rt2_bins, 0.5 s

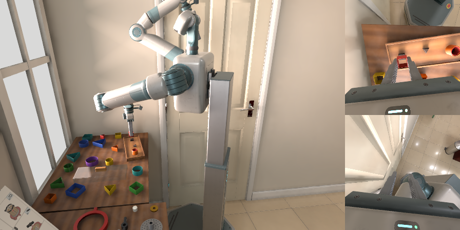R 107 -315 735, -32 -26 -91, -63 77 0, 41. L 533 -93 81, 0 1 -100, -58 82 1, 31. Base. Camera -245 1166 807, 31 -87 -38, -94 -33 -2

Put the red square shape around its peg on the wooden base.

0 128 128 128 128 128 128 172 128 127 117 126 128 128 198 128 128 128
